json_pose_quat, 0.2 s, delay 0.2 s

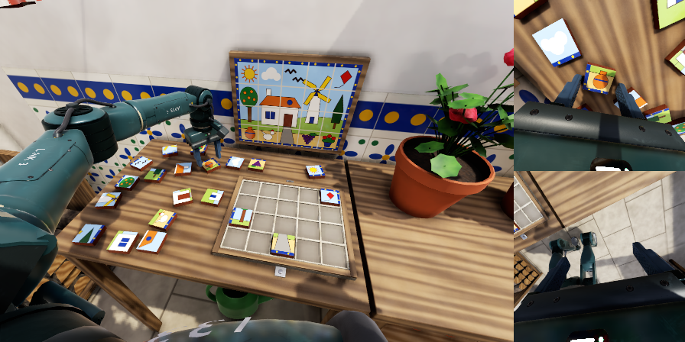R 303 -286 1081, 0 0 -100, 0 -100 0, 110. L 588 397 840, 0 0 -100, -87 49 0, 61. Base. Head 22 41. Camera 107 31 1297, 70 28 -66, 37 -93 0
{"right": {"position": [0.303, -0.286, 1.081], "rotation": [0.000, -1.000, 0.001, 0.000], "gripper": 0.110}, "left": {"position": [0.588, 0.397, 0.840], "rotation": [0.001, -0.507, 0.862, 0.002], "gripper": 0.061}, "base": [0.000, 0.000, 0.000], "head": [0.381, 0.722]}

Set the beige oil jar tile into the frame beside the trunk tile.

{"left": {"position": [0.590, 0.398, 0.832], "rotation": [0.001, -0.498, 0.867, -0.001]}}
